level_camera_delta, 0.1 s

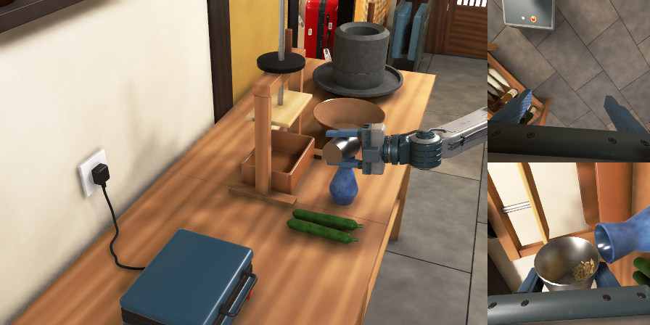R 194 621 1021, -94 13 32, 8 98 -17, 61. L 606 403 156, 0 100 0, 35 0 -94, 110. Camera 789, -1 54 84, 100 2 0

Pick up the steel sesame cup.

R501499502495500505490 L500500500500500500500
